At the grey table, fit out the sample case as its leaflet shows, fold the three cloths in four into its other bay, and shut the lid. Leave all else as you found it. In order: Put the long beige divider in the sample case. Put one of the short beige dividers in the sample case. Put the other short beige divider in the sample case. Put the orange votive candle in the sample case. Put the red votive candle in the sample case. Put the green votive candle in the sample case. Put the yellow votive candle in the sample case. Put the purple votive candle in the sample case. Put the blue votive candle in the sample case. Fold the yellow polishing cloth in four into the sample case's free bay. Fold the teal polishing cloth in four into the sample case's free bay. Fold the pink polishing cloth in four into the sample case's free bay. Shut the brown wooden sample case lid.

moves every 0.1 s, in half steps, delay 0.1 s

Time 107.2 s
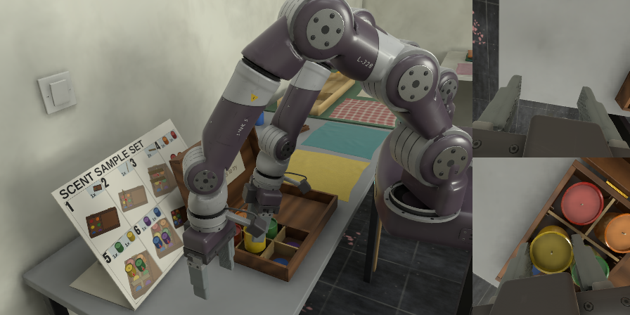C526 R501648438475597494476500597051e555538461 L482634387500600500551500586073e527522396

R502518500
R503514503
R502510502
R502504500
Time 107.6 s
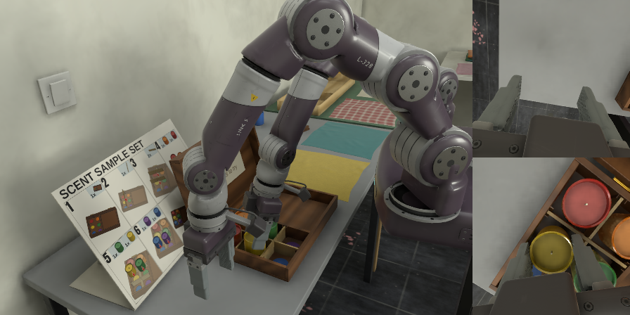C526 R501652438475597493476500597051e553540461 L482634387500600500551500586073e527522396

hold
hold
R504500501500500500510
R504500501500500500509
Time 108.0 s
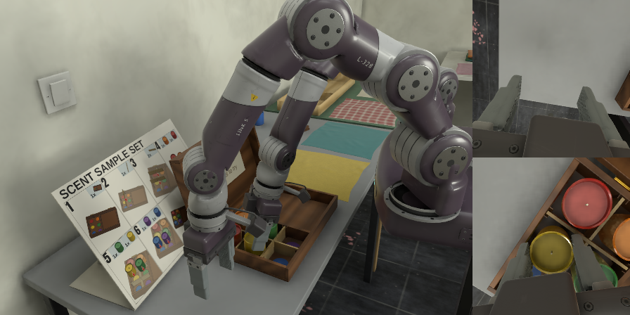C526 R501653438475597494476500597052e553540460 L482634387500600500551500586073e527522396

hold
hold
R502492500
R502478500
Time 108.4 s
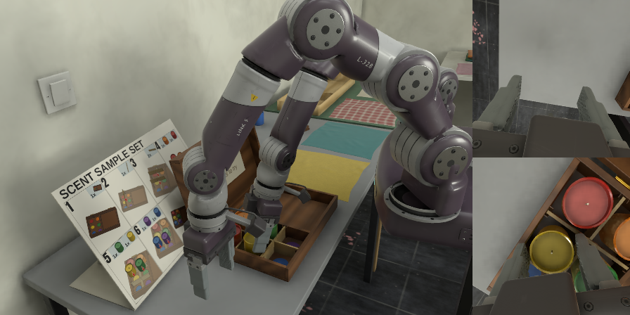C526 R501653438475597494476500597060e553541460 L482634387500600500551500586073e527522396

R509460508
R519444518
R531440535 L507498508
R547444557500502500500 L518498522
